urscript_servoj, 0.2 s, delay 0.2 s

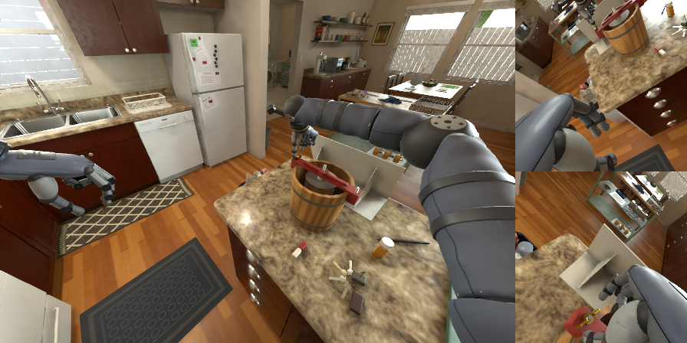R joints 107 26 -109 65 71 -82 86, 711 -249 1159, 1 0 -100, 70 -72 0, 30, tips 15 16 125, 15 78 126, 6 44 71, -10 40 64, -22 40 56. L joints 136 82 -111 117 117 -73 -15, 419 299 1245, 0 0 -100, -62 78 0, 30, tips 15 -24 124, 24 -69 125, 6 -69 125, -10 -40 66, -21 -39 59. Torso joints 789. Base. Camera 137 -12 1514, 79 -10 -61, -12 -99 0
servoj([1.8614, 0.4520, -1.9056, 1.1379, 1.2460, -1.4228, 1.5042]) # right
rq_move(176) # right
set_thumb([0.015, 0.016, 0.125]) # right
set_index([0.015, 0.078, 0.126]) # right
set_middle([0.006, 0.044, 0.071]) # right
set_ring([-0.010, 0.040, 0.064]) # right
set_little([-0.022, 0.040, 0.056]) # right
servoj([2.3803, 1.4298, -1.9375, 2.0359, 2.0363, -1.2807, -0.2616]) # left
rq_move(177) # left
set_thumb([0.015, -0.024, 0.124]) # left
set_index([0.024, -0.069, 0.125]) # left
set_middle([0.006, -0.069, 0.125]) # left
set_ring([-0.010, -0.040, 0.066]) # left
set_little([-0.021, -0.039, 0.059]) # left
set_torso([0.789])
set_base([0.000, 0.000, 0.0000])

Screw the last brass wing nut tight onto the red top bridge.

servoj([1.8942, 0.4410, -1.9140, 1.1186, 1.2746, -1.4368, 1.4770]) # right
rq_move(174) # right
set_thumb([0.015, 0.015, 0.125]) # right
set_middle([0.006, 0.043, 0.075]) # right
set_ring([-0.010, 0.040, 0.066]) # right
set_little([-0.022, 0.040, 0.059]) # right
servoj([2.3791, 1.4280, -1.9381, 2.0359, 2.0354, -1.2787, -0.2607]) # left
rq_move(178) # left
set_thumb([0.015, -0.025, 0.124]) # left
set_middle([0.005, -0.068, 0.124]) # left
set_ring([-0.010, -0.040, 0.067]) # left
set_base([0.000, 0.000, 0.0001])
